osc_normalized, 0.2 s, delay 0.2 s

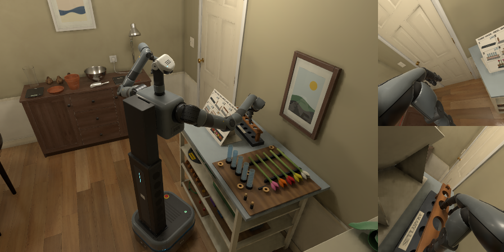R 723 -254 123, 2 0 -100, 57 82 1, 57, tips 17 -3 124, 28 96 125, 6 45 63, -14 43 57. L 417 442 426, 0 0 -100, -100 0 0, 96, tips 17 13 122, 29 -106 123, 6 -107 125, -18 -107 121. Base. Camera -825 -1040 1186, 61 56 -56, 68 -74 0

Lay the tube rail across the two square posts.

[0.000, 0.000, 0.000, 0.000, 0.000, 0.000, -0.15, -0.021, -0.189, -0.005, 0.012, 0.173, 0.000, 0.000, 0.000, 0.000, 0.000, 0.000, 0.000, 0.000, 0.000, 0.000, 0.000, 0.000, 0.000, -1.00, 0.000, 0.000, 0.000, 0.000, 0.000, 0.000, 0.000, 0.000, 0.000, 0.000, 0.000, 0.000, 0.000, 0.000, 0.000]
